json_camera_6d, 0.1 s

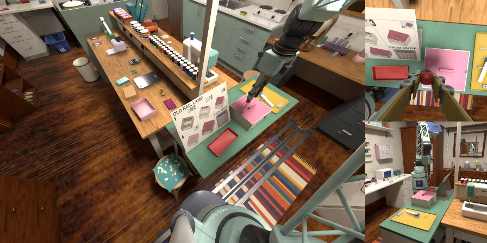R 406 -155 696, -1 55 84, 85 -43 30, 31. Base. Camera 1565, 0 -55 -83
{"arm": {"position": [0.406, -0.155, 0.696], "rotation": [-0.526, -0.715, 0.460, 0.850, -0.434, 0.298], "gripper": 0.031}, "base": [0.000, 0.000, 0.000]}

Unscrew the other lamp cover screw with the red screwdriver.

{"arm": {"position": [0.405, -0.153, 0.697], "rotation": [-0.801, -0.502, 0.327, 0.599, -0.667, 0.444], "gripper": 0.000}, "base": [0.000, 0.000, 0.000]}
